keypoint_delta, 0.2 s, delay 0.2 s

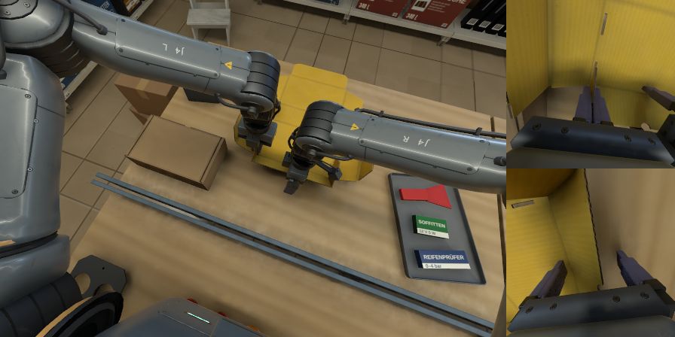R 126 590 204, -1 100 -3, -33 -3 -94, 93. L 12 547 285, 1 100 1, 94 0 -34, 6. Base. Camera 1466, 0 93 36, 100 0 0

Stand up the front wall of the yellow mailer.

R502510502497505496496496487 L519512549467489435479489431 B500500500
